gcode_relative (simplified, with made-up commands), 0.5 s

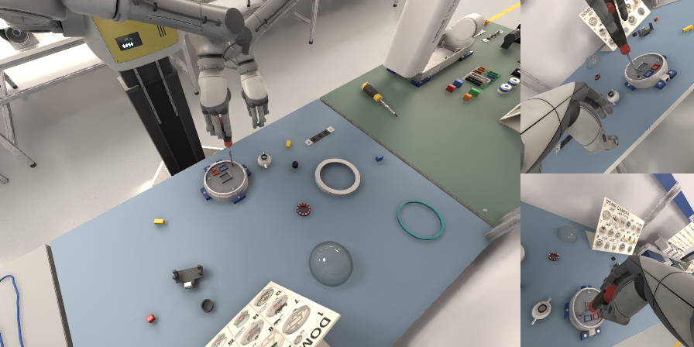R 520 49 204, 1 1 -100, 82 -57 0, 26, tips 15 28 134, 26 69 135, 7 71 135, -11 65 132. L 432 193 93, 0 0 -100, -98 20 0, 42, tips 14 -22 134, 26 -80 135, 7 -80 135, -11 -44 71. Base. Camera 1014 -154 705, -50 31 -81, 57 82 -4

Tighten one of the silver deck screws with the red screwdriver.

T1 G91 G1 X0.9 Y-2.0 Z-0.2 A0.3 B-0.2 C-59.3 S11.0
T2 G91 G1 X0.0 Y0.0 Z0.0 A0.0 B0.0 C0.0 S41.8
